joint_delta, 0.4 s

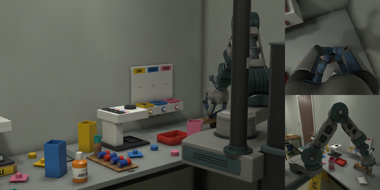R joints 81 -43 26 118 -8 2 124, 499 -430 91, 52 -23 -82, -82 -41 -40, 14, tips 0 -10 157, 11 0 158, 0 23 158, -20 0 157. Torso joints 567. Base. Camera -803 1274 528, 71 -68 -16, -69 -72 -1

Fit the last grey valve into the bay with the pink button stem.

R495507442495498562508486t500502499i496500498m500495498r504500499 B500500500
